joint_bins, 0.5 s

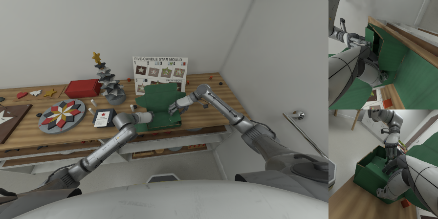R joints 28 36 -30 100 87 -75 -59, 550 -134 61, 0 20 -98, -12 97 20, 57, tips 15 29 134, 25 101 134, 7 103 134, -11 95 131. L joints 11 30 -45 118 21 -48 -49, 549 78 48, 69 1 -72, 1 100 3, 0, tips 18 -45 132, 24 -59 135, 6 -58 134, -11 -55 131. Torso joints 842. Base. Head -4 53. Camera 122 -5 693, 60 -5 -80, -8 -100 0

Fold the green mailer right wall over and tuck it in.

133 128 118 133 112 124 141 106 127 126 127 128 125 128 128 126 128 128 130 128 128 128 128 128 128 128 128 0 128 128 128 128 128 128 128 128 128 128 128 128 128 128 128 128 128 128
